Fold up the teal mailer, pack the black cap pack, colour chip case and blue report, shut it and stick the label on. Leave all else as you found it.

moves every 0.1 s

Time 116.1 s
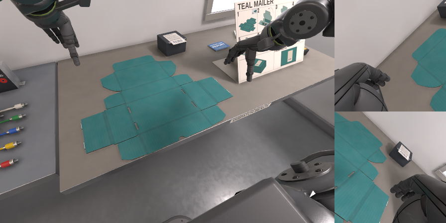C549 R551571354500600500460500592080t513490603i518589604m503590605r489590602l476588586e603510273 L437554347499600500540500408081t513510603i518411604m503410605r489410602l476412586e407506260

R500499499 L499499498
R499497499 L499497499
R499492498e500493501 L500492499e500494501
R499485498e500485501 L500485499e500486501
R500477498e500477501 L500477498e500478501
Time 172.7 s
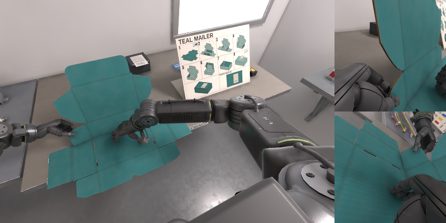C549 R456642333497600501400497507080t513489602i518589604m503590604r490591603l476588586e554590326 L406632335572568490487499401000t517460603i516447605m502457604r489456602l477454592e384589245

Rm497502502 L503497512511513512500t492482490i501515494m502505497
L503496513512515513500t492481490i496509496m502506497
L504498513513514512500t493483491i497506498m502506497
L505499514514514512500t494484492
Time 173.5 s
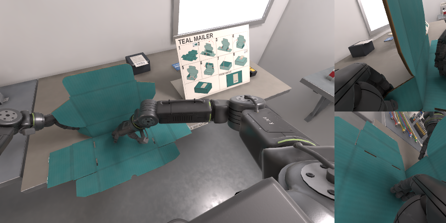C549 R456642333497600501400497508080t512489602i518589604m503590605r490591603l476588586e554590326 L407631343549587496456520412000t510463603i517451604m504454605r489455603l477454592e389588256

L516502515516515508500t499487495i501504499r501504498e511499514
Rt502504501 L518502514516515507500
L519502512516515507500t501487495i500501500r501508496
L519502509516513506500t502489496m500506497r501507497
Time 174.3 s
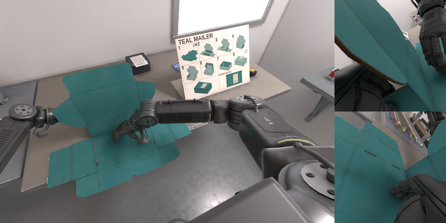C549 R456642334497600501400497508080t513489602i518589604m503590605r490591603l476588586e554590326 L415632350537592512431536437003t505468604i518453603m504453606r489448605l477454592e394590261

Rm499501501 L499500501498498499500t503497499i500499500m500499500r501502499
L498500500498498499500t503498499i500498500m500497500r501500499l500497500
L497499500498498499500t505508500i500490501m500491500r500490499l500490500
L497499500498498500500t507504500i500495501m500496500r500497497l500495500
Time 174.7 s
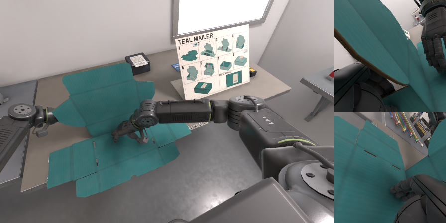C549 R456642333497600501400497508080t513490602i518589604m503590605r490591603l476588586e554590326 L415632350538592510433535435005t506469604i518451603m504451606r490447605l477452592e394589261

L496498499498498500500t508511500i500490502m500493500r500493497l499491500
L495496499497497499500t503505500i500495501m500498499r500500498l500496500
L490489497495496498500t501509501i500489501m499492500r500495500l500491500
L485481495494494498500t499503501i500495500m499497500r500499500l500496500
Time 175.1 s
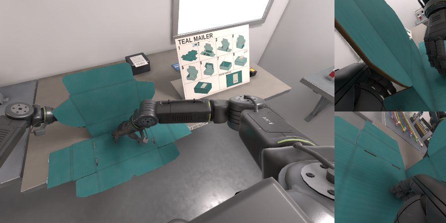C549 R456642333497600501400497508080t513490602i518589604m503590605r490591603l476588586e554590326 L413630350538592509435533432023t513478604i518441605m504444605r489441602l477443592e392588260

Rm500500502 L479476491493494498500t499506500i500493500m500493500r500496500l500493500
L476476487494495498500t500504500i499498500
L472484477499500500500i499500500m500497500
L469493467504505503500i500503500
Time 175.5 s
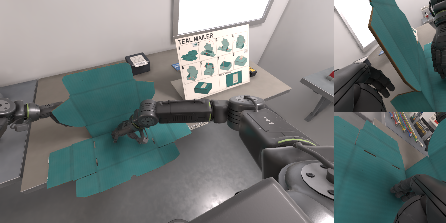C549 R456642333497600501400497508080t513490602i518589604m503590605r490591603l476588586e554590326 L405622345539592504440529426036t512484605i517434605m504437605r489437602l477435592e387585256

L466500459509509505500i500503500e479499464
L465504456510511506500
L465505455511512506500
L469506456510510506500t500501500i500499500m500499500r500499500l500499500
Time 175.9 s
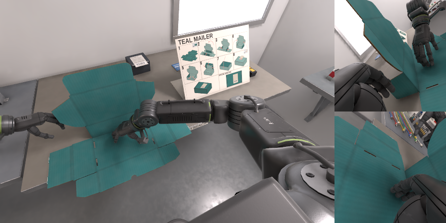C549 R456642334497600501400497508080t513490602i518589604m503590605r490591603l476588586e554590326 L393622330534593511430533437035t513485605i518437605m503437605r489436602l477435592e380585243

Rm499500502 L487507461505501506500
L507509467500490506500m500498500
L523510472496482505500t500501500i500499500m500499500r500499500
L529510473495479505500t500502500i500499500m500499500r500498500l500498499
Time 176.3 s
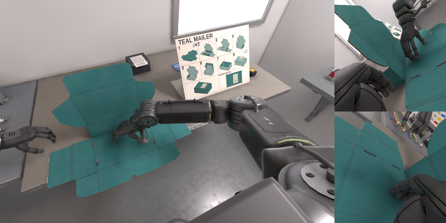C549 R456642334497600501400496508080t513489602i518589604m503590606r490591603l476588586e554590326 L392625318525595516432529433037t512485605i518436605m503435605r489435602l477434592e375584226

Rm500500501 L530510474494479505500i500499500e490480457
L530510474494479505500i500498500m500499500
L530510475495479504500m500499500l500499500
Rt502504501 L530510474495479504500t500502500i500498500m500498500r500499500l500499500
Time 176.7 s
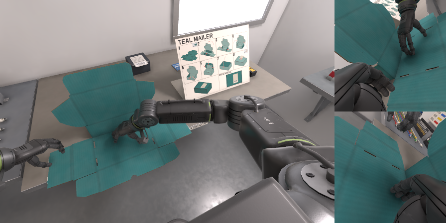C549 R456642334497600501400497508080t513489602i518589604m503590605r490591603l476588586e554590326 L402628309515598514450520416040t512487605i518434605m503435605r489434602l477432591e372577212

Rm500499501 L530509474495479504500
L531509474496478504500t500502500i500498500m500498500r500498500l500498500
L533509476500478504500t500502500i500498500m500498500r500497500l500498500
L535509477505479503500t500502500i500498500m500498500l500498500
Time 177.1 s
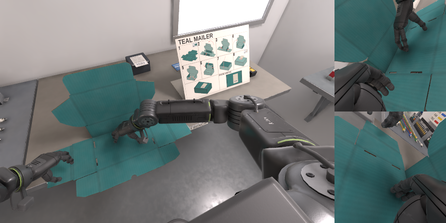C549 R456642334497600501400497508080t513489602i518589604m503590605r490591603l476588586e554590326 L413632299506599513472514405044t512489605i518432605m503432605r489432602l477430591e372576206

L535507480511481502500t500504500i500496500m500496500r500496500
Rm500499502 L534505483515483501500t500502500i500498500m500498500r500498500l500498500
L532503487518486500500t500505500i500495500m500495500r500496500l500495500
L530503489520489500500t500502500i500498500m500498500r500498500l500496500
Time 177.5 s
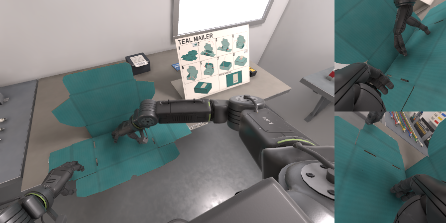C549 R456642334497600501400497508080t512489602i518589604m503590605r490591603l476588586e554590326 L425633293500596528493528404051t512492605i518429605m503429605r489429602l477427591e376584201

L529503490521491500500t500506500i500495500m500495500r500495500l500495499
L529504491522491500500t500503500i500498500m500498500r500497500l500498500
L529505491522491500500t500506500i500495500m500494500r500494500l500495499
L529508493521491500500t501503500i500497500m500497500r500497500l500499500
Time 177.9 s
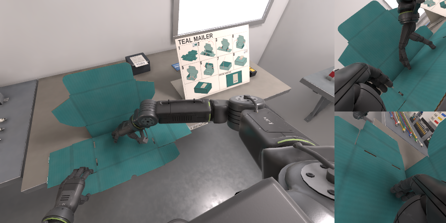C549 R456642334497600501400497508080t512490602i518589604m503590605r490591603l476588586e554590326 L435634290496586552503552415060t512497605i518425605m503425606r489424602l476422591e385597194

Rt503504501 L527516498518492500500t501504500i500496500m500495500r500496500l500497499
L525526504514494500500i500497500
Rm501498502 L521534511t500502500
L516536514503499501500e526526509
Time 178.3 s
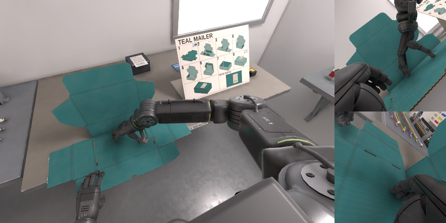C549 R456642334497600501400497508080t512490602i518589604m503590605r490591603l476588586e553590326 L443639290492575565510566425068t513501605i518420605m503420606r489420602l476420590e399610190

L509527512e515516510
hold
hold
hold
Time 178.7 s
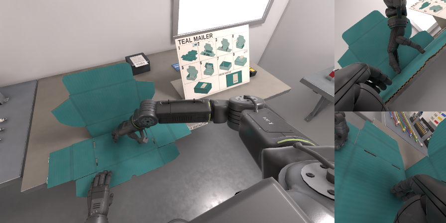C549 R456642334497600501400497508080t513490602i518589604m504590605r490591603l476588586e553590326 L447647293491574567510567427069t513501605i518420605m503420606r489420602l476419589e403614192

Rm500497502
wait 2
L498501501
L497501502
L497502503
Rm500497503
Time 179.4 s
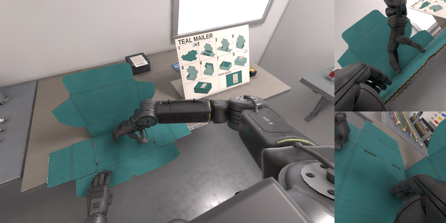C549 R456642334497600501400497508080t513490602i518589604m503590605r490591603l476588586e553590326 L446647294491574566509567426069t513501605i518420605m503420606r489420602l476419589e403614192

hold
L499500501
hold
Rm500496502
hold
Rm500496501
hold
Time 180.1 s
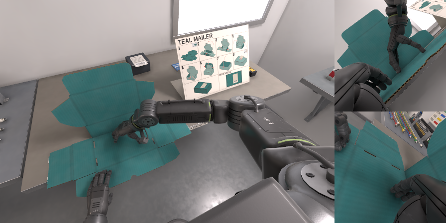C549 R456642334497600501400496508080t513490602i518589604m503590606r490591603l476588586e554590326 L446647294491574566509567426069t513501605i518420605m503420606r489420602l476419589e403614192

hold
hold
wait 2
Rm501496502 L498501506
L497501512
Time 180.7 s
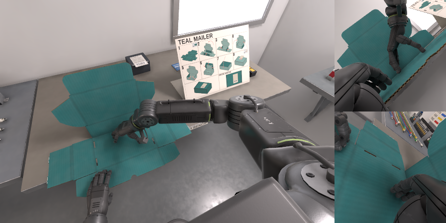C549 R456642334497600501400497508080t513489602i518589604m503590605r490591603l476588586e553590326 L446647294491574566509567426069t513501605i518420605m503420606r489420602l476419589e403614193

L496502517500501500500
L495500518r500499500
L495491514495500499500
L496480510489499498500t500501500i500499500m500499500l500499500
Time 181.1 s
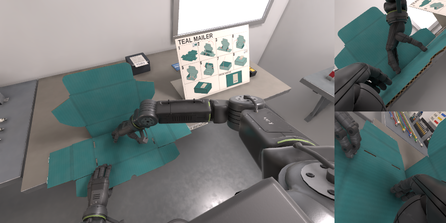C549 R456642334497600501400497508080t513489602i518589604m504590605r490591603l476588586e553590326 L445647300492575566509566426069t513501605i518420605m503420606r489419602l476419589e403616196

L497473507482499497500
L496473508479499497500t500502500i500498500m500498500r500498500l500498499e482494530
L496478509477499496500
L495485510476499496500t499500501i500497500m500497500r500497500l500497498
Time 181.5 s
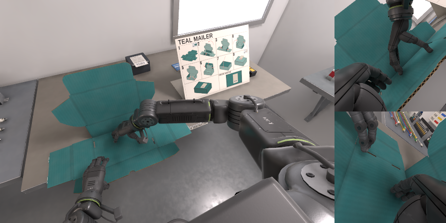C549 R456642334497600501400497508080t513490602i518589604m503590605r490591603l476588586e553590326 L444639301493586550512551415075t513506604i518418605m503418606r489418602l477419589e398614205

L495489511475499496500i500498500
L495491511476499497500t499498501i500497500m500497500r500497500l500496498
L495494510480499497500t499496501
Rm500495502 L501495510485500497500t499495502e486485539
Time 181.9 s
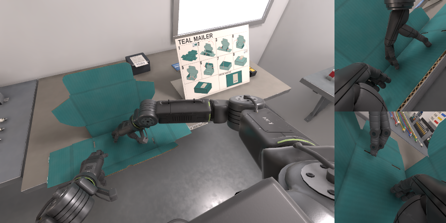C549 R456642334497600501400497508080t513489602i518589604m503590605r490591603l476588586e553590326 L442636304497598522515522404081t513510603i518414605m503415606r489415602l477416588e396614217

L500496509489500497500e463455551
L495497507489499498500t500494502e458442552
Rm501495502 L490500507487498499500t500494502i500498500m500497500r500497500l500498499e466445545
L490500509483497498500t500494502e480453541
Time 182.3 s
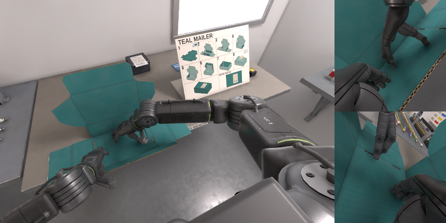C549 R456642334497600501400497508080t513490602i518589604m503590605r490591603l476588586e553590326 L442635305499600509516509402081t513510603i518414605m503414606r489414602l477414587e385599233

L491499512480498497500t499496501i500497499m500496500r500496500l500498499e488459539
L491499514477498496500t498496501e493463537
L491500514476499495500l500499499e498469533
L491501514476499495500t497496501e502473531
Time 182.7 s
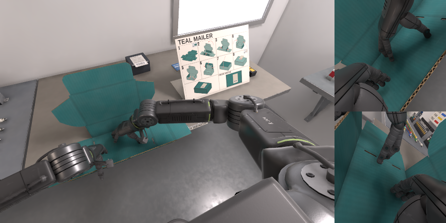C549 R456642334497600501400497508080t513490602i518589604m503590605r490591603l476588586e553590326 L440635308502599484517484403081t514511603i518411604m503410606r489410602l477413586e382586246

L492501512478499495500e503478525
Rm501494503 L494501509t496495501e503485517
L496501505493499498500
Lt496496501
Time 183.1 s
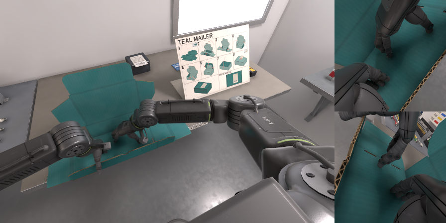C549 R456642334497600501400497508080t513490602i518589604m504590605r490591603l476588586e553590326 L439635310506594465517465408081t513509603i518411604m503410606r489410602l477415587e383580253

hold
hold
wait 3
Rt502504500m501494502
Lt498497500
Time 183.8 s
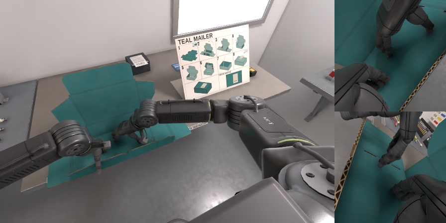C549 R456642334497600501400497508080t513490602i518589604m504590605r490591603l476588586e553590326 L439635310507593465518464408081t512510603i518411604m503410606r489410602l477415587e383580253

hold
hold
Rt501504501m500493502
L498502501497500499500
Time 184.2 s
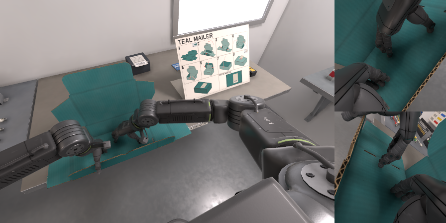C549 R456642334497600501400497508080t513490602i518589604m504590605r490591603l476588586e553590326 L439635310507593465518464408081t512508603i518411604m503410606r489410602l477414587e383580253

L498503501491500496500t499499500e501492507
L499504501487500494500e503488512
Rm501493502 L499505500486500494500t499499500e503485513
L499507500488500495500t499498500e503486512
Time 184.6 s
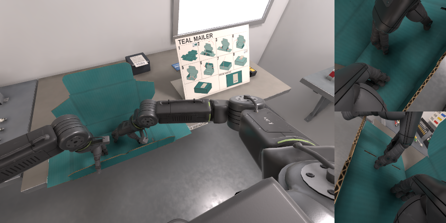C549 R456642334497600501400497508080t513489602i518589604m503590605r490591603l476588586e553590326 L439635309510589455515454412081t512508603i518411604m503410606r489410602l477414587e384577256

L499509499491500496500e503491509
R502507499 L499512498493499497500t500498500m501500500e503497506
R503495500499501498500 Le502501503
R510485504499502498500 L499512496
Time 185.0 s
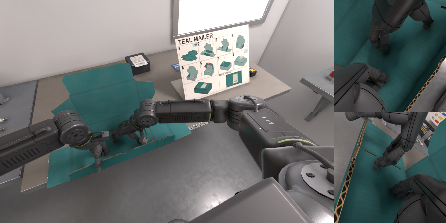C549 R456642333498600501400498508080t513492603i518589604m503591605r490591603l476588586e554590326 L439636310513585449514447416081t513507603i518411604m503412604r489411602l477414587e384573258

R523478510t501501501m501491502 Lt499499500m501498502r500499500
R537478515t499497501m500501500 Lm501496502
R547484519m499505498 Lr500497500
R546490519t499500501i500497501m499503498r500497500l500498501 Lm501495502
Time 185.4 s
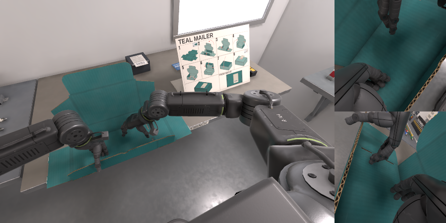C549 R467635338499600501400499510080t513491603i518589604m504585607r490591603l476588586e564584326 L439636309513585449514448416081t513508603i518411604m503413604r490412603l477413586e384573258

R534495516499499501500 Lr500497499
R522498511499498503500t500504501i500495501m500497500r500495499l500497502 Lm502494502r500496499
R514500509499497503500t500509502i500496501m500499500 Lm502493501
R512500508499497503500t500501500i500498500m500498500r500500499l500501499 Lr500496499
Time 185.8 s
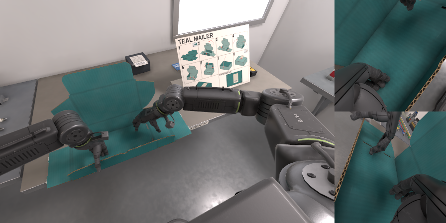C549 R477634342496600500400496508079t513493604i518585605m503585605r490586602l476585587e573582323 L439635310513585450514448416081t513508603i518411604m503413605r490411603l477413586e384573258

R512500507499496503500t500502500i500497500m500496500r500496500l500498501 Lm502492501
R512500507499497504500t499501500i500496500m500495500r500494500l500496502e510495497 Lr499496498
R512500507499497504500t499501500i500496500m500495500l500496502 Lm502491501
R512500508499497504500t500506500i500496500m500495500r500494500l500495502
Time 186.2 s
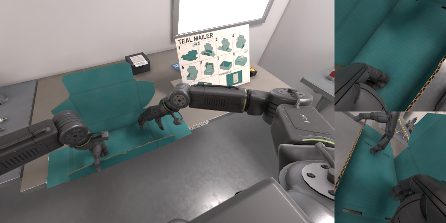C549 R482634345491600498400492504070t513497605i518580606m503580605r490580602l477581589e577580322 L439635310513585450515448416081t513508603i518411604m503413605r489409602l477413586e384573258

R512499508499497504500t500501499i500496500m500495500 Lm502490501
R511499508499497504500t500505499i500496500m500495500r500494500l500496501 Lm502489500r500499500
R512500508499497503500t500502500i500496500m500495500l500497501 Lm502488500r500501500
R511500508499497503500t500505500i500496500m500495500r500494500l500495501 Lr500502501
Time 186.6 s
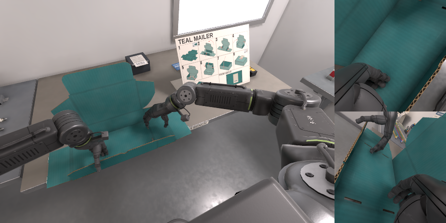C549 R486633348487599497401487500060t513502605i518575606m503575605r490574602l477576591e580580320 L439635310513586450515448416081t513508603i518411604m503413606r489407601l477413586e384573258

R511500507499497504500t500504500i500496500m500496500 Lm502487499r501503501
R512500507499497504500t500509500i500496500m500495500r500495500l500495500
R512500507499497504500t500504500i500496500m500496500 Lm503486499
R512500508499497504500t500504500i500496500m500495500r500495500l500496500 Lm503485498
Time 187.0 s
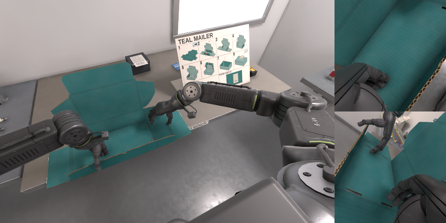C549 R489633350483598495402483497050t513507605i518571606m503570605r490569602l477570592e582580318 L439635310513586450515448416081t513508603i518411604m503413606r490410602l477413586e384572258

R511500508499497504500t500503500i500495500m500496500l500497500
R512500508499497504500t500504500i500495500m500495500r500495500l500495500 Lm503484498
R512500507499497503500t500504500i500495500m500495500r500496500l500496500
R512500507499497503500t500504500i500495500m500495500r500495500l500495500 Lm503484497
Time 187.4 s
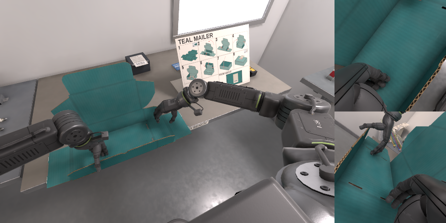C549 R494633353478597493403477493039t513512605i518565606m503563605r490564602l477565592e584581317 L439635310513586450515448416081t513508603i518411604m503413606r490410602l477413586e384572258

R511499508499497503500t500505500i500494500m500496500r500496500l500496500 Lm503483497
R511500508499497504500t500509500i500494500m500495500r500496500l500495500
R510500509499497504500t500505500i500495500m500496500r500496500l500496500 Lm503483497
R510500510499497504500t500505500i500494500m500495500r500496500l500495500
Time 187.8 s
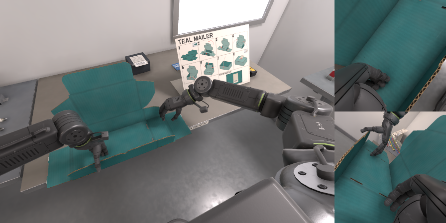C549 R498633355474596491404473490027t513518605i518559606m503558605r490559602l477560592e585582316 L439635310513586450515448416081t513508603i518411604m503412605r490410602l477413586e384573258

R509500511498497503500t500505500m500496500r500496500l500496500 Lm503482497
R507500513498498503500t500505500i500494500m500495500r500496500l500495500
R505500517498498503500t500506500m500495500r500496500l500496500
R499500523498500503500t500506500i500496500m500495500r500496500l500496500e483503509
